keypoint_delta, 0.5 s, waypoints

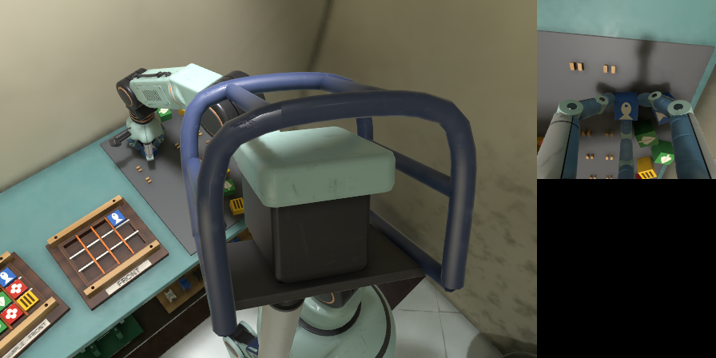R -202 1096 726, -1 100 0, -28 -1 96, 36, tips 0 -27 146, 22 13 146, -22 12 145. Base. Camera 1132, 11 85 51, 99 -12 0

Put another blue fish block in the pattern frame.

R500465500496500514504500486t500504498i495496498m504498498 B500500500
